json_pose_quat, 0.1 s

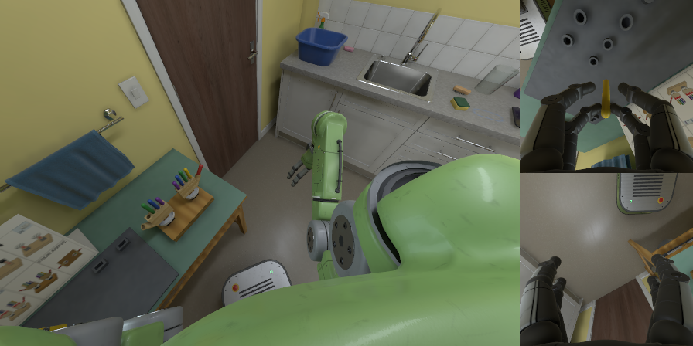R 380 -341 262, 0 0 -100, 0 100 0, 126, tips 18 -74 147, 18 74 147, -18 74 147, -18 -74 147. L 204 623 172, 24 -6 -97, 25 97 1, 32, tips 19 24 147, 18 -24 147, -18 -13 148, -18 13 148. Base. Camera 97 -24 852, 51 -20 -84, -36 -93 0
{"right": {"position": [0.380, -0.341, 0.262], "rotation": [0.001, 0.000, -1.000, 0.001], "gripper": 0.126, "thumb": [0.018, -0.074, 0.147], "index": [0.018, 0.074, 0.147], "middle": [-0.018, 0.074, 0.147], "ring": [-0.018, -0.074, 0.147]}, "left": {"position": [0.204, 0.623, 0.172], "rotation": [0.125, 0.127, 0.984, -0.012], "gripper": 0.032, "thumb": [0.019, 0.024, 0.147], "index": [0.018, -0.024, 0.147], "middle": [-0.018, -0.013, 0.148], "ring": [-0.018, 0.013, 0.148]}, "base": [0.000, 0.000, 0.000]}

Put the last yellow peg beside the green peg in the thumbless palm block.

{"right": {"position": [0.381, -0.341, 0.262], "rotation": [0.001, 0.000, -1.000, 0.000]}, "left": {"position": [0.242, 0.585, 0.184], "rotation": [0.127, 0.178, 0.976, -0.024], "middle": [-0.018, -0.002, 0.143], "ring": [-0.018, 0.000, 0.143]}}
